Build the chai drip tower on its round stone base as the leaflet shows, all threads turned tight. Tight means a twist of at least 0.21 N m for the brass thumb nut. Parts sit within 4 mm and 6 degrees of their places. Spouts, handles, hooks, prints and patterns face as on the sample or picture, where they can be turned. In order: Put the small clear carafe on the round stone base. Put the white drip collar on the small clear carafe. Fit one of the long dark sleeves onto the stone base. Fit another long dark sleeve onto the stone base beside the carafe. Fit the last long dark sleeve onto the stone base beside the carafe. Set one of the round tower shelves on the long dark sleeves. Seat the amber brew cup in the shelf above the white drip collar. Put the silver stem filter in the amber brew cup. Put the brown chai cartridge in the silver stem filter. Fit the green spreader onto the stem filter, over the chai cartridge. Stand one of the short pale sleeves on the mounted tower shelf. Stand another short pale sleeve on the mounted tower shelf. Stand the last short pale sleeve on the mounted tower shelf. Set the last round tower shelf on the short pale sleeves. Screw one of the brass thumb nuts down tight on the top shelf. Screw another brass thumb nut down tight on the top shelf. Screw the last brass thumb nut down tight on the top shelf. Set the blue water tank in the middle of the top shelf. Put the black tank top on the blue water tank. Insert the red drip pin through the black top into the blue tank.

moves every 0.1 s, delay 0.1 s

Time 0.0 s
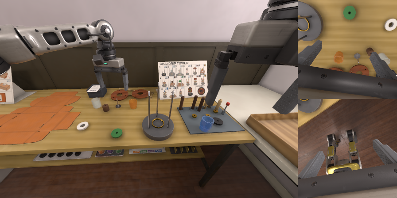C533 R545532287500600500598500479110e603489246 L459555351500600500402500521110e410510300

hold
R500498500 L500498500
R500492500e500492500 L500492500e500492500
R500484500e500483500 L500484500e500483500
R500478500e500478500 L500478500e500478500
R500474500e499478500 L500474500e501477500
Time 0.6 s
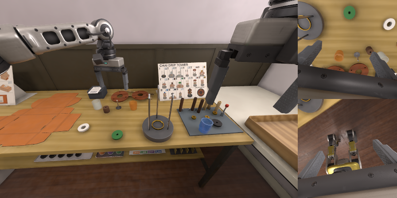C533 R545531287500600500598500479110e603490246 L459554351500600500402500521110e410511300

R500476500e499479500 L500476500e501479500
R500479500e500480500 L500479500e500480500
R500480500e500480500 L500480500e500480500
R500481500e500480500 L500481500e500480500
R500481500e500480500 L500481500e500480500
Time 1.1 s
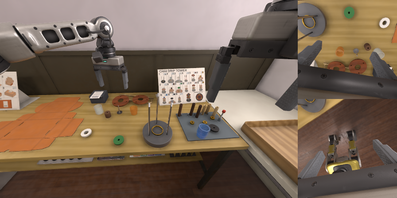C533 R545530287500600500598500479110e603490246 L459553351500600500402500521110e410511300

R500481500e500480500 L500481500e500480500
R500484500e501481500 L500484500e499482500
R500491500e502486501 L500491500e499487500
hold
hold
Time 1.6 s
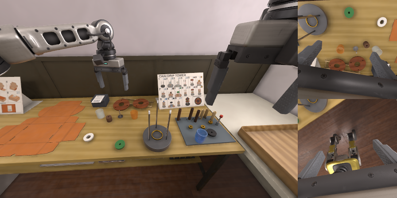C533 R545532287500600500598500479110e603489246 L459555351500600500402500521110e410511300

L500500500
hold
hold
R500502502499502500500
R501506506498505500500
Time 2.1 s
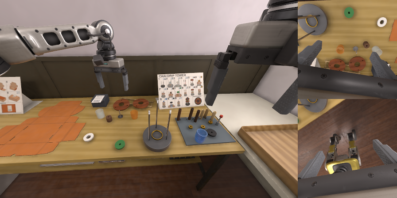C533 R545532287500600500598500479110e603489246 L459555351500600500402500521110e410511300

R502512513496509501500
R503518518493513503500
R503523522492516504500
R503525523492516503500
R503526522493516503500e497510515
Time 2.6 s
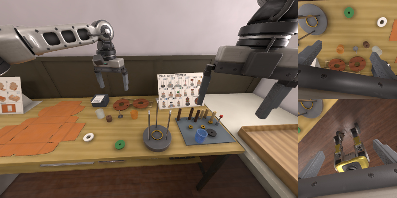C533 R546541296494599489590500457110e602493252 L459555351500600500402500521110e410510300

R503528523493517505500e498512514
R502531523493517505500
R502534523494516505500
R502537523495516506500
R502540523495517507500
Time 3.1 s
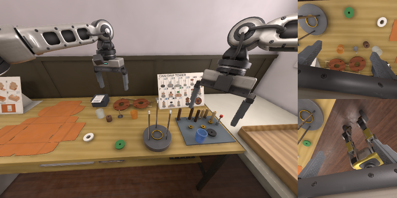C533 R547558308480596479573500431110e601500261 L459555351500600500402500521110e410510300

R502544523495516506500e500523515
R502548521495514506500e499524515
R500546516497511505500
R501542511499507503500
R501533506500504502500
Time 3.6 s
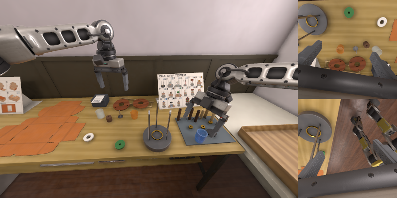C533 R548583319465591478552500415110e601515269 L459555351500600500402500521110e410510300

R500521503500502501500
R500510501
R500503500
R500501500
R500500500
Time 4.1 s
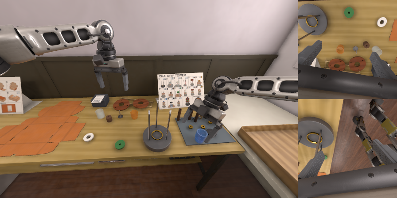C533 R548591320463591479550500413110e602521271 L459555351500600500402500521110e410511300

hold
B504500500
B514500500
B527500500
B540500501
B550500501
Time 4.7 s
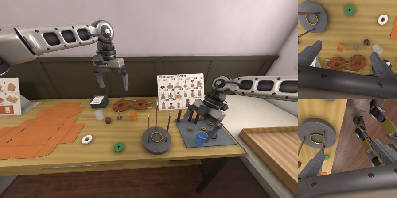C533 R548591321463591479550501413110e602521272 L459555351500600500402500521110e410511300

B557500501
B560500501
B561500501
B558500501
B552500501
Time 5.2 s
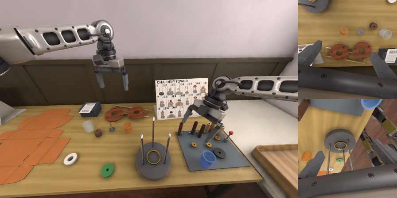C533 R548591320463591479550500413110e602521271 L459555351500600500402500521110e410511300

B543500500
B532500500
B520500500
hold
hold
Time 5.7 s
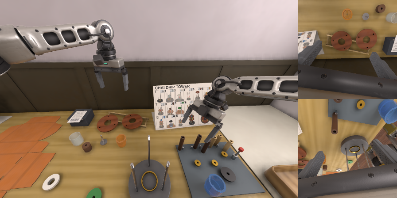C533 R548591320463590479550500413110e601521271 L459555351500600500402500521110e410510299

L499499498 B500500500
L495502499500499500500
L490506500500497500500
L480511496500495500500
L470515493500493500500
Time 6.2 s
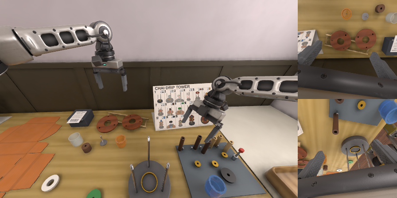C533 R548591320463591479550500413110e601521271 L457556351500600500402500519110e408511298

L462520493500490500500
L458524493500489500500
L456526492500489500500
L456527491500489500500
L457529492500489500500
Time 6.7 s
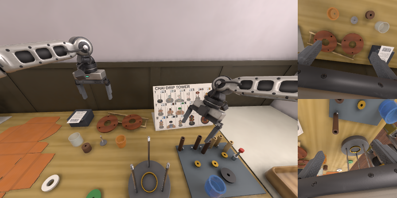C533 R548591320463591479550500413110e602521271 L436567347500600500400500501110e393519290

L459531492500489500488e479515477
L460533492500490500500e482514478
L461533493500490500484
L463535493500490500500
L465537493500491501489
